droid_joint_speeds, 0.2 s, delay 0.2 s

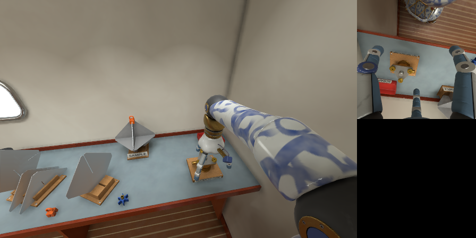R joints 17 1 34 103 0 77 -72, 407 107 228, 0 0 -100, 0 100 0, 142, tips 0 -82 147, 71 41 147, -71 41 147. Torso joints 423. Base. Camera 28 165 669, 83 13 -54, 16 -99 0

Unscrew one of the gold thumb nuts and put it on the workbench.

[-0.01, 0.04, 0.01, -0.02, -0.02, 0.00, 0.02, 0.00, 0.000, 0.000, 0.000, 0.000, 0.000, 0.000, 0.000, 0.000, 0.000, 0.000, 0.042, 0.019, 0.00]
